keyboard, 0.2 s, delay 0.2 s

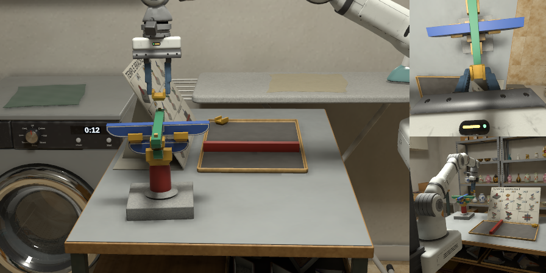R -116 392 1557, 1 99 -14, -100 0 -2, 31. Base. Camera 648, -1 31 95, 100 2 0

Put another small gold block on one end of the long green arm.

> w1 x6
